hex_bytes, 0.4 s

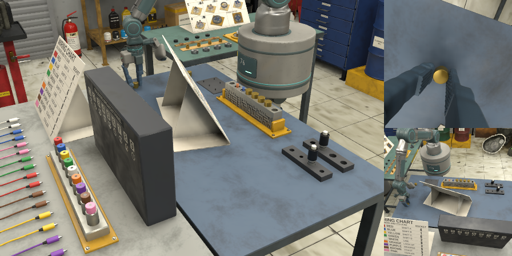R -248 700 1619, 1 100 0, 88 -1 48, 25. Base. Camera 726, -1 50 87, 100 2 0

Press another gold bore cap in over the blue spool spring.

8018047A1800800800FFF800800800
